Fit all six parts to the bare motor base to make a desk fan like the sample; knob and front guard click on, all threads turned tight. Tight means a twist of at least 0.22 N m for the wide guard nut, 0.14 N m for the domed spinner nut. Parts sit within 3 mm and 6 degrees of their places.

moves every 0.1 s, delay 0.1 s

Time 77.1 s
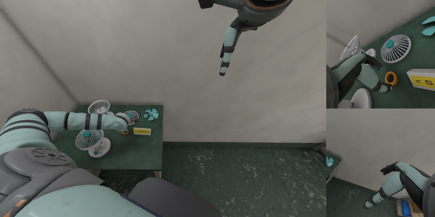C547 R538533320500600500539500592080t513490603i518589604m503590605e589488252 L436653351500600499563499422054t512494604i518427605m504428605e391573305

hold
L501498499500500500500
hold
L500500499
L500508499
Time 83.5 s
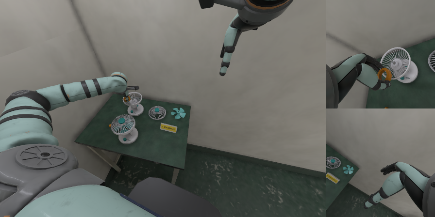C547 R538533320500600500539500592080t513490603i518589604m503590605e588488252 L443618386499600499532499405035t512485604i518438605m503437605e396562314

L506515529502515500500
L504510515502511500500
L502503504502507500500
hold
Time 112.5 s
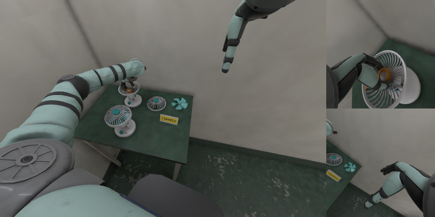C550 R535531314500600500539500592080t513490603i518589604m503590605e587486248 L442619394500600500595500468038t513486605i518436605m503436605e420561327

Lt501486497i500509498m500504499
Lt501480495i499513497m500507498
Lt501482496
L501498499500505500500t501481496i499514498m500507499
L501499499500516500500
L500499498501528499500e477496491
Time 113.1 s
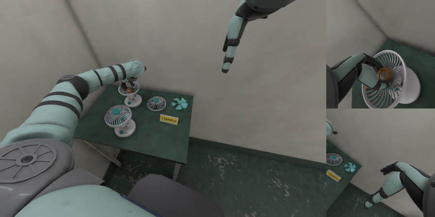C550 R535531314500600500539500592080t513490603i518589604m503590605e587486248 L442619394499600499594500465035t513484604i517437605m503437605e419561327

L501500498500539499500i500513497
L501500498500546500500
L501500498500548500500
L501500498500548499500
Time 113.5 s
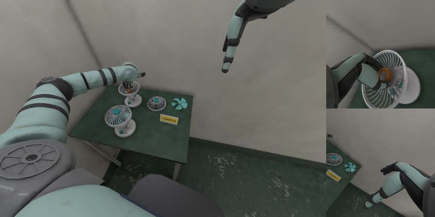C550 R535531314500600500539500592080t513490603i518589604m503590605e587486248 L442619394499600500561500421035t513484604i517437605m503437605e407559322

L501500498500549499500
L501500498500548499500
L501500498499547499500
L501500498500546499500
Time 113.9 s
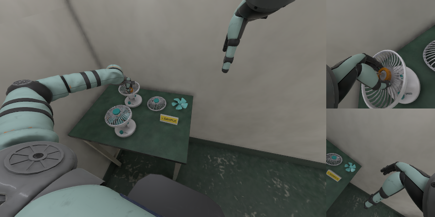C550 R535531314500600500539500592080t513490603i518589604m503590605e588486249 L443619394499600500492500400035t513484604i517437605m503437605e396555314

L500500498500544499500
L500500499500544500500
L500500499500546499500
L500499499500546499500
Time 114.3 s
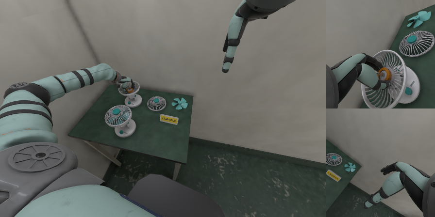C550 R535531314500600500539500592080t513490603i518589604m503590605e587486248 L443619393499600500431499428035t513485604i517437605m503437605e396558314

L501500499500539499500
L501500498500528499500
L501499498500515500500
hold
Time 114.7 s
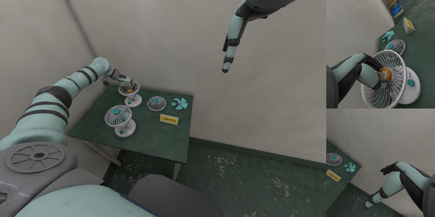C550 R535531314500600500539500592080t513490603i518589604m503590605e587486248 L442620393501600501403501478034t514485605i517437605m503438605e406565320

hold
hold
L501499499499498500500t500486497i500509498m501504499
L501498499499495500500t500496500i500503500m500501500
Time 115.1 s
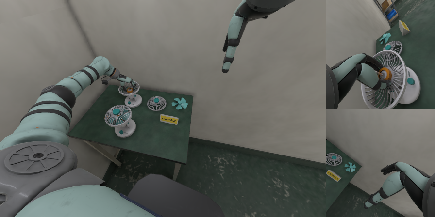C550 R535531314500600500539500592080t513490603i518589604m503590605e587486248 L442620393500600501402500482034t514485605i517437605m503438605e408565321

L502498499500491500500t500501500i500499500m500499500
L502498499500484500500t500501500i500498500m500498500
L501498499500468500500t501501500i500497500e476486486
L500498499500454501500t501501500i500497500m500497500
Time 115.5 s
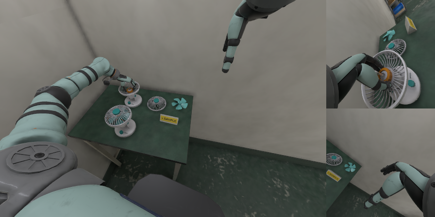C550 R535531314500600500539500592080t513490603i518589604m503590605e587486248 L443619393500600500406500467038t513488605i518436605m503437605e404565318

L501498498501451500500t501502500i500497500m500497500
L502497498501454499500t500502500m500497500
L502497498500455499500t500501500
L501498499500455500500
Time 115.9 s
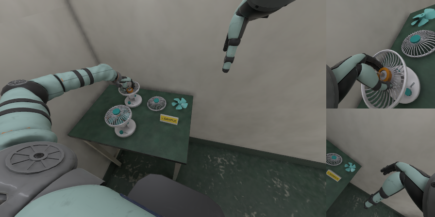C550 R535531314500600500539500592080t513490603i518589604m503590605e588486248 L443619393499600499450499414043t514490605i518433605m503433605e395554314

L500498501501453501500t499499500
L500498501501449501500
L500497500501446501500
L500497499501446501500
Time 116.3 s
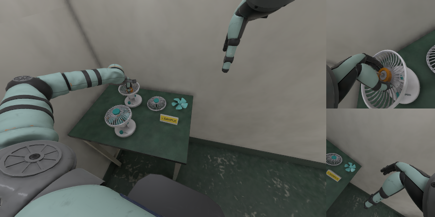C550 R535531314500600500539500592080t513490603i518589604m503590605e587486248 L443619394501600499520499402044t513489605i518433605m503433605e400554317

L500498499500446501500
L500498499499446502500
L501498498499455502500
L501498498500476502500
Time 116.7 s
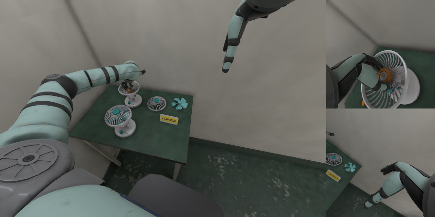C550 R535531314500600500539500592080t513490603i518589604m503590605e587486248 L442619394501600500586499449044t513489605i518433605m503433605e414558326

hold
hold
L501498497499500500500
L501498498
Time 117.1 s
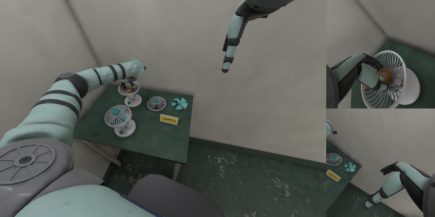C550 R535531314500600500539500592080t513490603i518589604m503590605e587486248 L442619394500600501595500468044t513489605i518433605m503433605e420559327

hold
Lt500495500i500504500m500505500
Li500505500
Lt500495500i500505500m500505500
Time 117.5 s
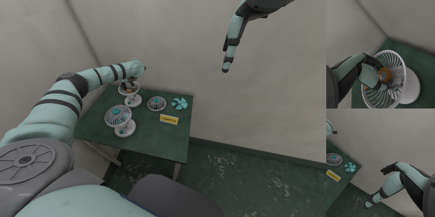C550 R535531314500600500539500592080t513490603i518589604m503590605e587486248 L442619394500600500595500468042t513488605i518433605m503433605e420559328

Lt500499500i500501500m500501500
Lt500493499i500503500m500502500
Lt501485497i500508499m500504499
Lt501480495i499512498m500506498
Lm500507498
L500498498500504500500t501480495i499513497m501508498
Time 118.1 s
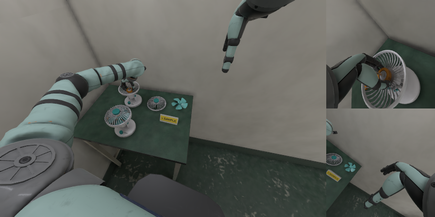C550 R535531314500600500539500592080t513490603i518589604m503590605e587486248 L442619394500600500595500468035t513484604i518437605m503436605e420559328

L500499498500515500500t501485497i500510498m501507498
L500499498500527500500e480496492
L500499499500538499500t501483497i499511498
L501500499500545499500t501481496i499512498
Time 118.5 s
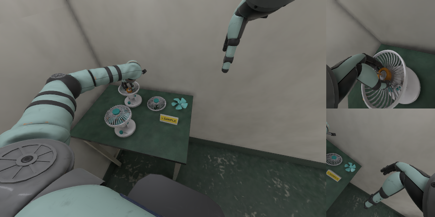C550 R535531314500600500539500592080t513490603i518589604m503590605e587486248 L442620394500600500581500441035t513484604i518437605m503437605e415558326

L501500498500547500500t500480495m500507498
L501499498500548500500
L501500499500548499500i499512497
L501499498500548499500
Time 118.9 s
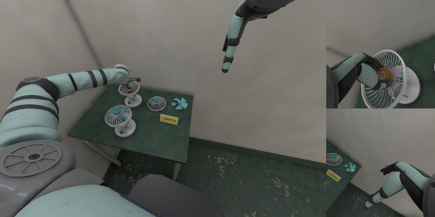C550 R535531314500600500539500592080t513490603i518589604m503590605e587486248 L443620394499600499522499402034t513484604i518437605m502437605e401555318

L500499498500547499500
L500499499500545499500
L500499499501544499500
L500499499500544499500
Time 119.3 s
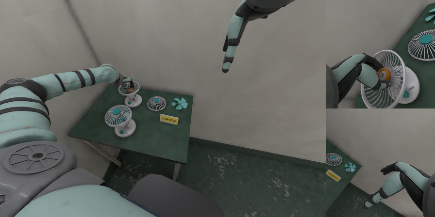C550 R535531314500600500539500592080t513490603i518589604m503590605e587486248 L443620393499600499453499412034t513484604i518438605m502437605e395553314

L500499499500545499500
L500499499500546499500
L501499499500539499500
L502499499500530499500
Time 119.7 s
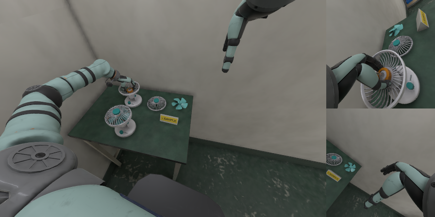C550 R535531314500600500539500592080t513490603i518589604m503590605e587486248 L442620393499600500408499460034t514484604i518438605m502437605e400562317

L502498499500517499500
hold
hold
L501498499500498500500t498485497i500509498m501505499
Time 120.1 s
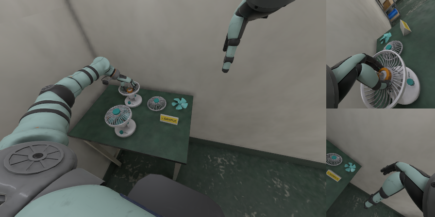C550 R535531314500600500539500592080t513490603i518589604m503590605e587486248 L442620393500600500402500480034t514485604i518438605m502438605e407565320

L501498500500495500500t499495500i500503500m500502500
L502497500501491500500t500501500i500499500m500499500
L501497500501484500500t500501500e486492493
L500497500500468501500t500501500i499498500m500497500
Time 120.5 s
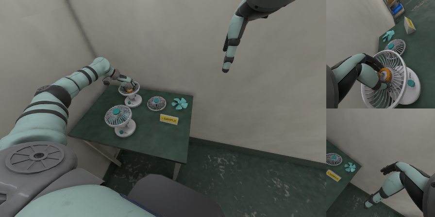C550 R535531314500600500539500592080t513490603i518589604m503590605e587486248 L443620393500600500405500469037t514487605i518437605m502437605e405564319

L500497499500454501500t501501500i500497500m500497500
L501496498500452500500t501502500i500497500m500497500
L501496498501455499500
L502497498501456499500t500501500
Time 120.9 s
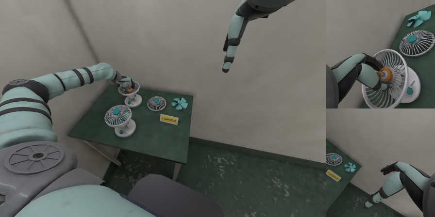C550 R535531314500600500539500592080t513490603i518589604m503590605e588486248 L442619394498600499444498417042t514489605i518434605m502434605e396554314

L502498498501455499500t499500500m501499500
L500497500501453500500
L500497500501450501500
L500497500500447501500i500499500
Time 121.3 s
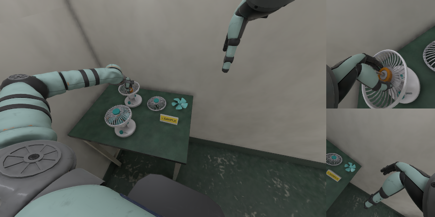C550 R535531314500600500539500592080t513490603i518589604m503590605e587486248 L442619393501600499511499401043t513489605i518433605m503433605e397551315

L500498499500446501500e533509522
L501498498500447502500
L501497498500447502500
L501498498499455501500
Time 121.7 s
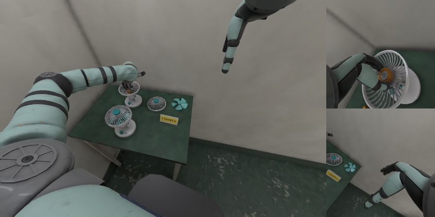C550 R535532314500600500539500592080t513490603i518589604m503590605e587486248 L442619394501600500580499440044t513489605i518432605m503433605e410555324

L502498498499476501500
hold
hold
hold
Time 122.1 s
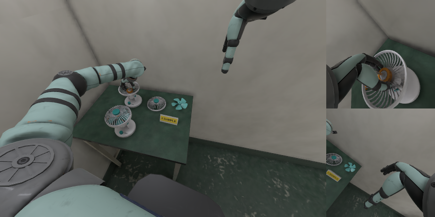C550 R535532314500600500539500592080t513490603i518589604m503590605e587486248 L442619394500600500595500468044t513489605i518432605m503433605e420557328

hold
Lt500495500i500505500m500504500
hold
Lt500495500i500505500m500504500
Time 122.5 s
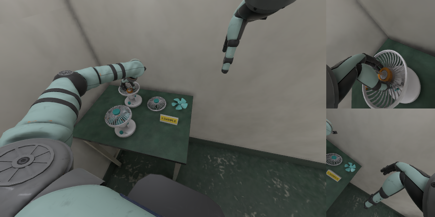C550 R535532314500600500539500592080t513490603i518589604m503590605e587486248 L442619394500600500595500467040t513487605i518434605m503434605e420557328

Lt500495500i500499500m500499500
Lt500492499i500505500m500502500
Lt501481496i499512498m500506499
Lt502471491i499520495m500511497
hold
L500498498500504500500t502471490i499521494m501512497
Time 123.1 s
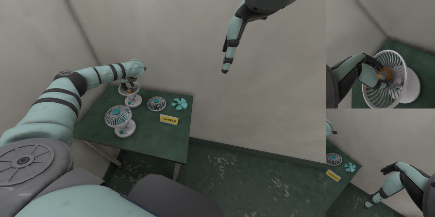C550 R535532314500600500539500592080t513490603i518589604m503590605e587486248 L442619394500600500595500467034t513483604i518437605m503437605e420557328

L500498498500515500500m501511497
L500499498500527500500t502471490
L500500499500540500500i499520495
L500501499500548500500e466493482
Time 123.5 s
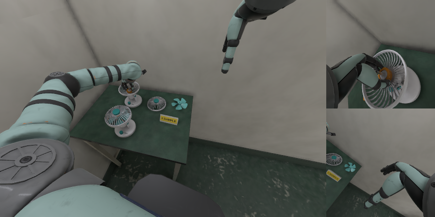C550 R535531314500600500539500592080t513490603i518589604m503590605e587486248 L442620394500600499580500440034t514483604i518437605m503437605e414557326

L500501498500550499500
L500502499500551499500
L500502499500551499500
L500503498499550499500
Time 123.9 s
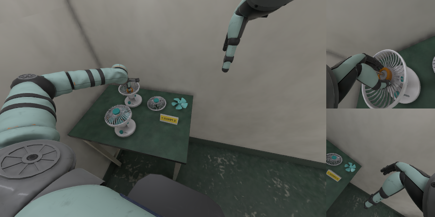C550 R535531314500600500539500592080t513490603i518589604m503590605e587486249 L442619394499600499516500401033t513483604i518437605m503437605e400553318

L501504498499546499500
L500504498500543499500
L500503499500543500500
L500503500500543500500e508527505
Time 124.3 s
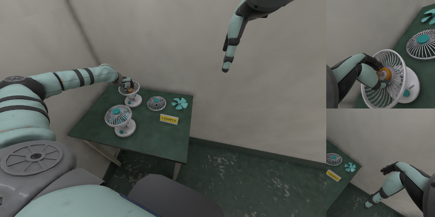C550 R535531314500600500539500592080t513490603i518589604m503590605e587486249 L442620394499600499449499414033t513483604i518437605m503437605e395552314

L501503499500541499500
L501503499500537499500
L501503499499530499500
L502503498499523500500t498470490
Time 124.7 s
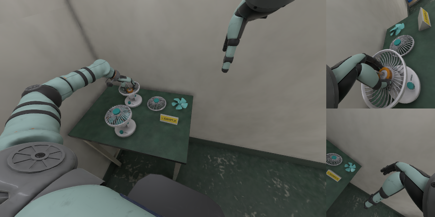C550 R535531314500600500539500592080t513490603i518589604m503590605e587486249 L442620394500600500410500457033t517483604i518437605m503438604e400561317

L502502498500516500500
L501502498500511500500t494471490m501509498
L501502498500502500500
L501502499500490500500t492471490
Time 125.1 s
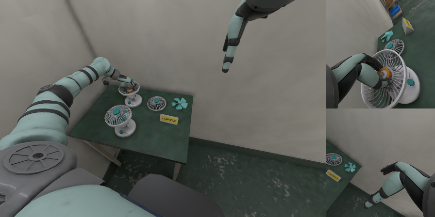C550 R535531314500600500539500592080t513490603i518589604m503590605e587486249 L442620394500600500403500475032t519483604i517438605m503439604e406564320

L501501499500486500500
L501501499500487500500
L501500500500490500500
L501499500500494500500
